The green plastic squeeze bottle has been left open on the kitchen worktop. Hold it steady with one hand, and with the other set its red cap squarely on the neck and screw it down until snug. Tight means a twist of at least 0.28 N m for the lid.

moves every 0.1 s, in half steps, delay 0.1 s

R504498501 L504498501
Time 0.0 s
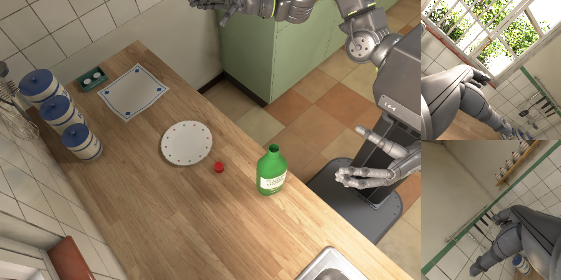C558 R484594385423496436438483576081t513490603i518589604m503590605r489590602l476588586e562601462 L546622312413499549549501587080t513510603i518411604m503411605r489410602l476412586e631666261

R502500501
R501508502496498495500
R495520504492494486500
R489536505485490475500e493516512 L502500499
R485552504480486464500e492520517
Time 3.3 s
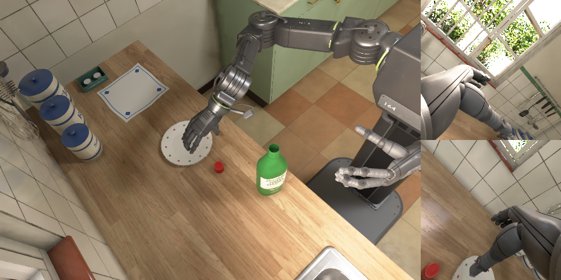C558 R470685359485599498421487440081t513490603i518589604m503590605r490590602l476588586e519659445 L546622312413499549549501587080t513510603i518411604m503411605r489410602l476412586e631666261

R520528511501522475500e495496489
R512514507503512487500
hold
hold
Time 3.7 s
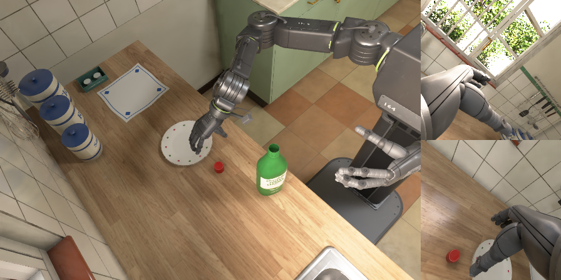C558 R473690361500600500413500451081t513490603i518589604m503590605r490590602l476588586e519658444 L546622312413499549549501587080t513510603i518411604m503411605r489410602l476412586e631666261

R502498499500500500500
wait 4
R506496500
hold
hold
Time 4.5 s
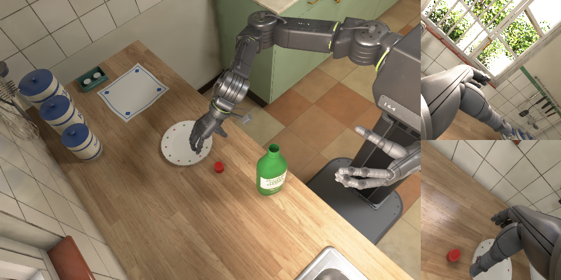C558 R474690361500600500413500451081t513490603i518589604m503590605r490590602l476588586e519658443 L546622312413499549549501587080t513510603i518411604m503411605r489410602l476412586e631666261

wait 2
Lt500503499i500496498m500498499
Lt500510495i500489494m500493496r500496498l500498499
Lt498515491i500485491m500485491r500490494l500494496
Lt500517487i500482487m500484489r500483489l498487490
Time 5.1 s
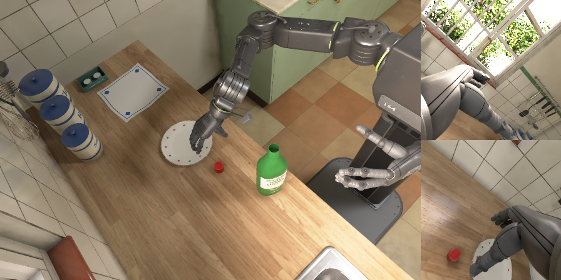C558 R474690361500600500413500451081t513490603i518589604m503590605r490590602l476588586e519658444 L546622312413499549549501587080t513516601i518407603m503406603r489408601l476411585e631666261

Lt500512490m500489492l498486487
Li500492492m500492493l499490490
Lr500494495
Ll499497496
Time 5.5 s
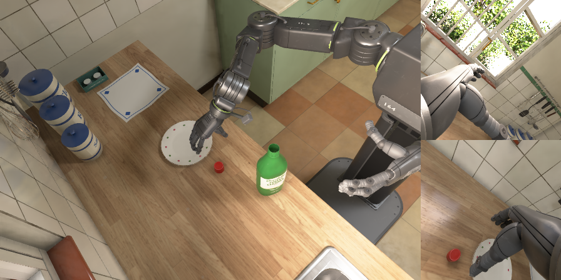C558 R474690361500600500413500451081t513490603i518589604m503590605r490590602l476588586e519658444 L546622312413499549549501587080t512531590i518391591m503391592r489393591l475398574e631666261

R504500499t500502501i500498501m500497500r500497500l500498501 L502502501t500498502i500504503m500503503r500504503l501502502
R504504499t500508501i500492501m500492500r500492500l500494503 L498516499498504499500t500496504i500506504m500504504
R504512499t500511501i500488501m500488500r500488500l500492504 L491538496495510495500i500505504m500504504
R502524499t500512500i500488500m500488500r500488500 L482570495489518491500t500496503i500503503m500504503
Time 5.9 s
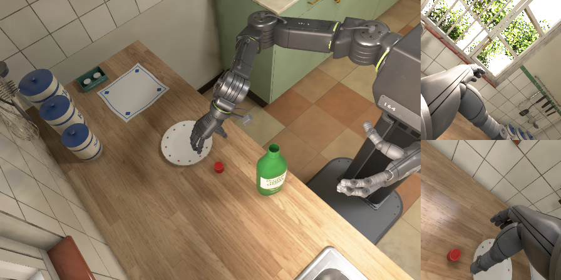C558 R474691361500600500413500451077t513494604i518583606m503585605r490585602l476584588e519658443 L546624312414500550550501586080t512528592i518395593m503393594r489395593l476401576e632666261

R502532499t500505501i500499500m500499500r500495500l500496502 L475596492484524486500e550536493
R502538501t500518500i500492501m500496500r500496500l500495502 L471612493481528484500m500502501e552532494
R504540501t500502500i500499500m500499500 L467620494481532482500t500491505i500506503m500504502
R504542501t501515499i500491500m500494500 L466622499481532482500t500499500i500501500m500501500
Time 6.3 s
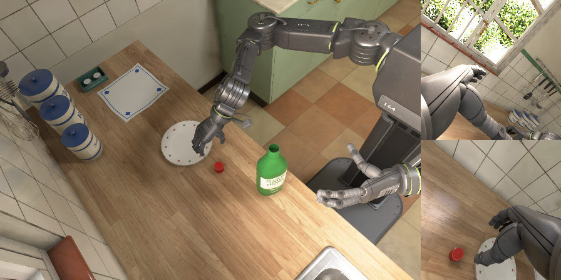C558 R474697361500600500413500451055t513509605i518574606m503577605r490576602l476578591e519660444 L541641312422512562563505578080t512525594i518397596m503396596r489396593l476401577e639673260

R504542499t500494499i500503499m500498500r500499500 L465622501481532482500t500501500m500499500
R502542499i500501500m500498500 L464622506479530483500m500498499e505496496
R502542499 L463622510478530481500e491484496
R502542501 L465620516478530481500i500499500
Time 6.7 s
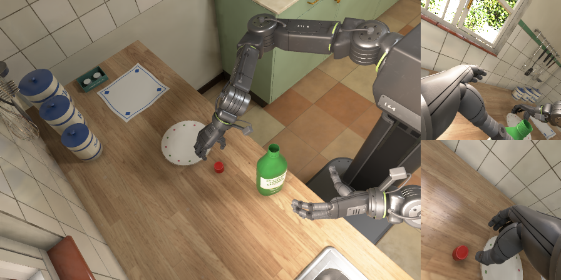C558 R474705360500600500413500451055t513507604i518574606m503574605r490574602l476576591e519662444 L534664313438528573577506563080t512524595i518398596m503396596r489396593l476401577e643675260

R502542501t500499500 L465618522480530481500
R504540501 L464612528481530482500
R504536499 L466602534481528484500
R504532501 L473584537484524486500e439466513
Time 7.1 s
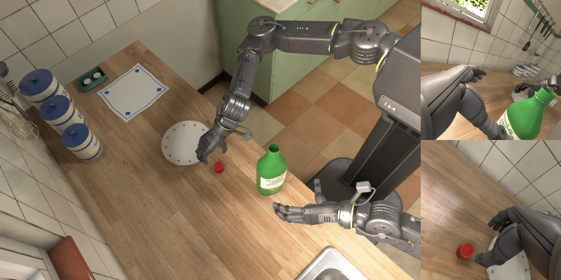C558 R474713361500600500413500451056t513505604i518574606m503574605r490574602l476576591e519664444 L528686317456543579588503547080t512525595i518397596m503396596r489396593l476401577e637672261

R502526501 L478568535486520487500e444466513
R502518501 L487546528489514491500e456474512
R504512499 L491530521492508494500e468484511
R504504499 L497514511495504497500
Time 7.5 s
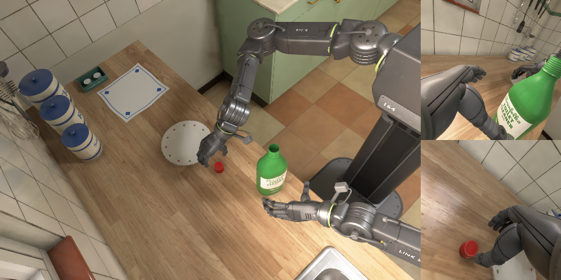C558 R474717361500600500413500451056t513505604i518574606m503574605r490574602l476576591e520666444 L524698323469551580593500536080t512525595i518397596m503396596r489396593l476401577e627667263

hold
hold
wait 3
L505498503
L507498504
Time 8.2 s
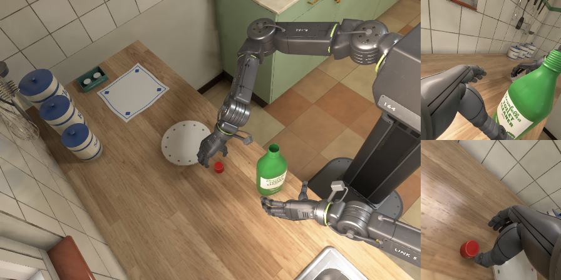C558 R474718361500600500413500451056t513505604i518574606m503574605r490574602l476576591e520666444 L523699324470553580594500535080t512525595i518397596m503396596r489396593l476401577e625666264

hold
hold
L504498501
hold
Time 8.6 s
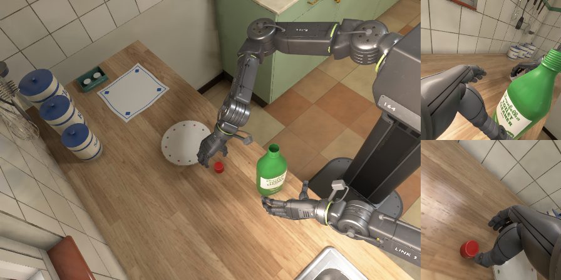C558 R474718361500600500413500451056t513505604i518574606m503574605r490574602l476576591e520666444 L524699324470553580594500535080t512525595i518397596m503396596r489396593l476401577e625667264

hold
R507508502 L502508514
R512520505 L500518529t500497502i500504503m500503502r500503502l500502502
R514532505 L494528545t500498501i500503501m500501500r500504503
R512540505t500503500m500497500r500497500l500497500 L488534555t500494503i500505502m500502501r500505503l500503503
R509544502i500497499 L485538558t500497502i500503502m500504503
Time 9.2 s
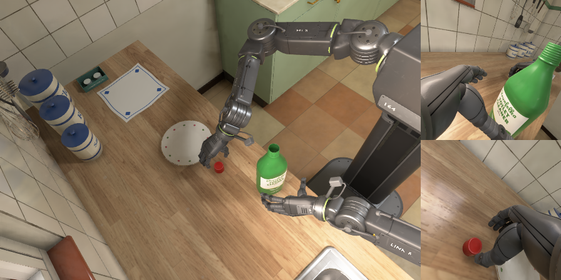C558 R475721361500600500413500451056t513505604i518574606m503574605r490574602l476576591e520667444 L523702328471553580594500535080t512523596i518399597m503398597r489398595l476402578e624671266

R507546502t500505500m500496500r500495500l500496500 L483538559t500498501i500500501m500499500r500503502l500503502
R504540501t500503500i500496500m500497500 L485534552t501496502i500503502m500501501
R504534501t500504500i500499500m500499500r500496500l500496500 L487528545t500499500i500504502m500504502r500504503l500503503
R504524501t500510499i500495500m500497499 L493520533t500497502i500505503
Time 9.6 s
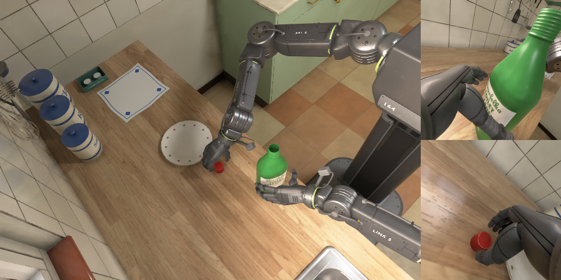C558 R476729362500600500413500451049t513509604i518571605m504570605r490570602l477571592e520670444 L520709339471553580594500535080t512519598i518401599m503398598r490402598l476406581e619681272

R504516501t500501500i500499500m500499500 L496512522m500505503
Rt500507500i500495500m500497500 L499506513t500498502m500503503
R504502499t500497500i500499500m500499500 Lt500499500i500502500m500499500
Rt500498500m500499500 Lt500493502i500505502m500501500r500504502l500503502
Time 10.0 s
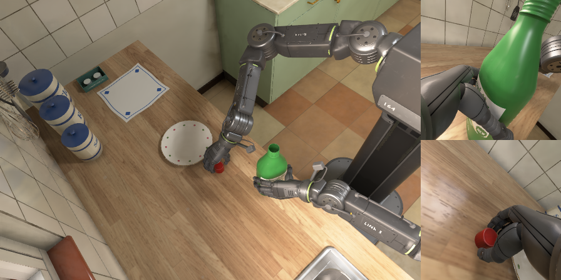C558 R476733362500600500413500451041t513514604i518567605m504568605r490567602l477568592e521671443 L518712343470553580594500535080t512517600i517406601m503404602r490405600l476408583e616685276

Rt500501500i500498500m500498500r500497500l500496500 Lt500496502i500501500m500503502l500505503
Rt500504500i500495500m500495500r500495500l500494500 Li500498499m500505503r500506502l500506504
Rr500495500l500494500 Lt500498502i500497499r500506501l500503502
Rt500504500i500495500m500495500r500495500l500494500 Lt501502499m500505502l500502501
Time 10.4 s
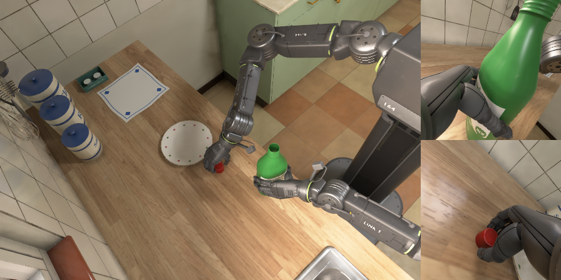C558 R476733362500600500413500451037t513515604i518564605m504565605r490565602l477565592e521671443 L518712343470553580594500535080t512513602i517407601m503407603r490409602l476412585e616686276

Rt500503500i500495500m500495500r500495500l500494500 Lm500505501r500505500l500502501
Rt500498500m500498500r500495500l500495500 Lm500505501r500501500l500505502
Rt500506499i500498499r500496500l500498500 Lt500495502i500503501m500499500l500498499
Rt501514497i500495499m500498499 Lt500483506i500506502m500501500
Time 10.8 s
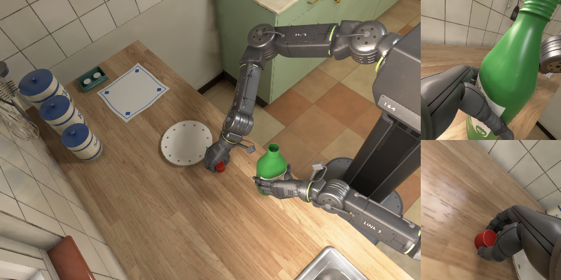C558 R476733362500600500413500451032t513516604i518560605m504560605r490559602l477558592e521671443 L518712343470553580594500535080t513517600i517404601m503411605r490413602l477417589e616686276

Rt502522495i500493498m500497499 Lt499476506i500509503m500503500r500502501
Rt501519495i500491498m500496498 Lt500475506i500510503m500507501r500504501
Ri499489497m500493498r500498500l500499500 Lt500480504m500509501r500507501
Ri499487497m500492498 Li500510503
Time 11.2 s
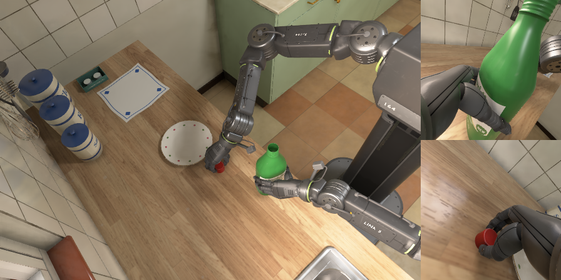C558 R476733362500600500413500451029t513520604i518561605m503562605r490557602l477557592e521671443 L518712344470553580594500535080t512507604i517407602m503410605r490412602l477414587e616686276

Lt501483503i500509503
hold
hold
R502484499500494500500
R502468501500486500500
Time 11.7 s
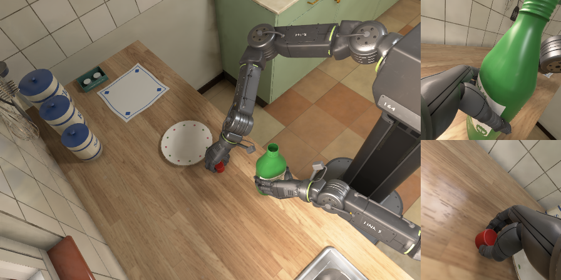C558 R476733362500600500413500451029t513520604i518560605m503561605r490555602l477557592e521671443 L518712343470553579594500535080t512508604i517409602m503411605r490413602l477414587e616686276

R504446501498474501500
R506428500498464501500
R508416498500458500500
R508412498500456500500
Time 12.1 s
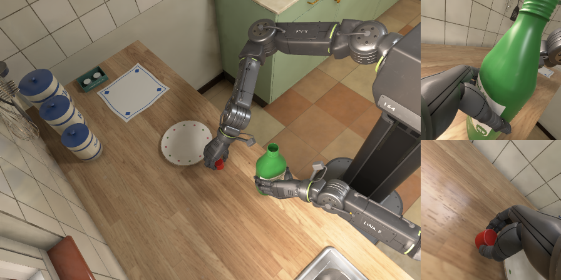C558 R476725362500600500420500439029t513519604i518560605m503561605r490555602l477557592e521668446 L518712343470553579594500535080t512508604i517409602m503411605r490413602l477414587e617686276

R512410497500456500500 Lt500485503m500509501
R514410496500456500500e501470510
R515410496499456498500e496468501
R517412495499456498500e495472495
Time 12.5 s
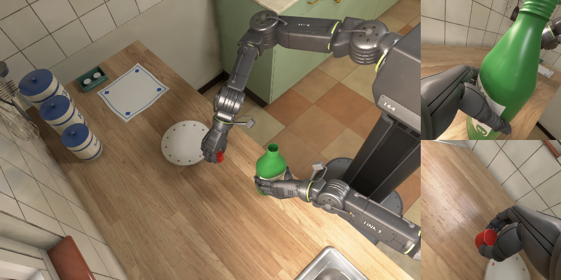C558 R478710361499600500440500420029t513519604i518560605m503561605r490555602l477557592e522662449 L518712343470553579594500535080t512509604i517409602m503411605r490413602l477414587e617686276

R521412494499454498500e493480491
R525412493500454500500
R526414491500454500500
R528414490500456500500
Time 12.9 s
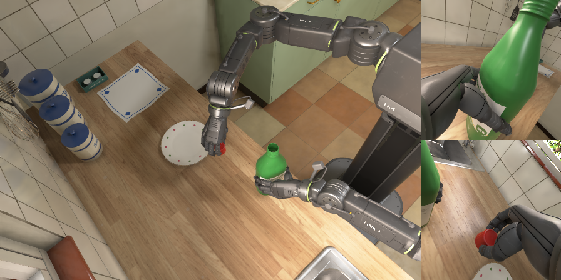C558 R481694360500600500464500407029t513519604i518560605m503561605r490555602l477557592e521658449 L518712343470553579594500535080t512509604i517409602m503411605r490413602l477414587e616686276

R532416489500456500500
R536418488500456500500 Lt500485503i500507502r500506502
R540420487500456500500
R543422484500456500500e487470466 Le496494501
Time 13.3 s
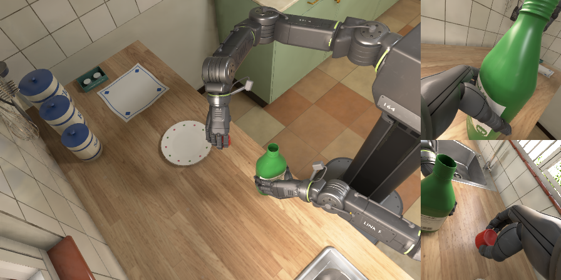C558 R486679358500600500491500400029t513519604i518560605m503561605r490555602l477557592e519655445 L518712343470553579594500535080t512509604i517409602m503411605r490413602l477414587e616686276

R549426482499456498500e486462464
R553428481499456498500e489454466
R557434480500456500500e494442471
R562438477500456500500e498432471
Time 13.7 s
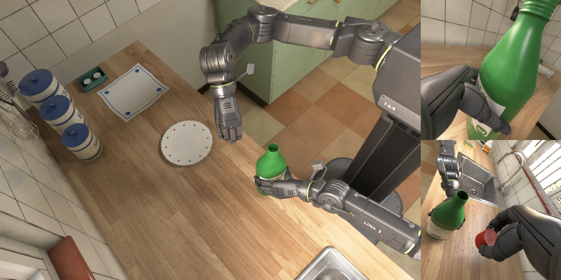C558 R494666355500600499519499402029t513519604i518560605m503561605r490555602l477557592e517649440 L518712343470553579594500535080t512509604i517409602m503412605r489413603l477414587e617686276

R568446475500456500500e503428474
R572454474500456500500e502436470
R573470472500458500500e502450470
R571486472500460500500e500466469
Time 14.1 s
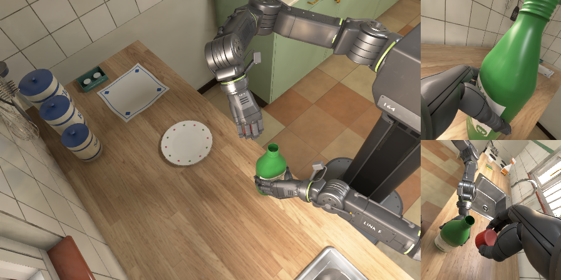C558 R505656351500600499545499411029t513519604i518560605m503561605r490555602l477557592e517637436 L518712343470553579594500535080t512509604i518409602m503411605r490413603l477414587e616686276

R562506477500466500500e499478475
R549518482500472500500e498486478
R530522490499480498500e498494484
R517518493499486498500e496502486
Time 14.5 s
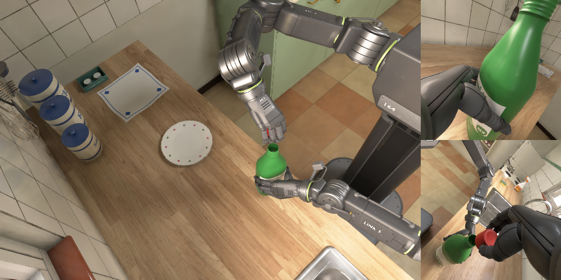C558 R515656347500600499564500423029t513519604i518560605m503561605r490555602l477557592e517632432 L518712343470553579594500535080t512508604i518409602m503411605r490413603l477414587e616686276

R508512498500492500500
hold
hold
Lr500507501
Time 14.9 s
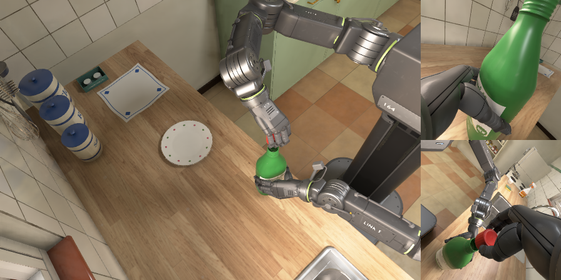C558 R517659346500600499569499427029t513519604i518560605m503561605r490555602l477557592e517633431 L518712343470553579594500535080t512509604i517409602m503412605r490413603l477414587e616686276

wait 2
R504502499
R503506497502500499500
R505510496
R505512496 Li500506502m500509502r500508502
R505512496
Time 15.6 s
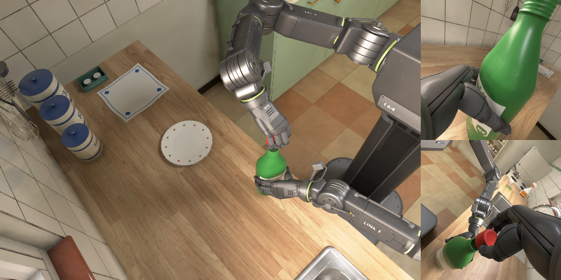C558 R517660345500600500569500427029t513519604i518560605m503561605r490555602l477557592e517633430 L518712343470553579594500535080t512509604i518410602m503412605r490414602l477414587e616686276

R506512498
R506512498 Lt501485503m500510501r500507501
R506512498
R503512497
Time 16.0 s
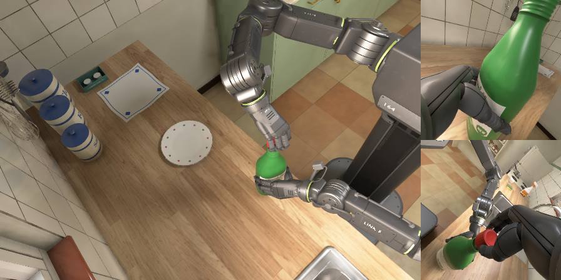C558 R517663345500600500569500427029t513519604i518560605m503561605r490555602l477557592e517634430 L518712343470553579594501535080t512509604i518409602m503412606r489414603l477414587e616686276

R504512499
R504512499
R504512501
R504512501
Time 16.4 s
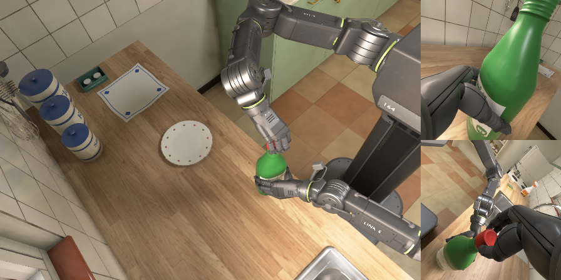C558 R518665345500600500569500427029t513519604i518560605m503561605r490555602l477557592e516635430 L518712343470553579594501535080t512509604i518409602m503412606r489414603l477414587e616686276

R504512501
R504512499
R504512499
R504512499
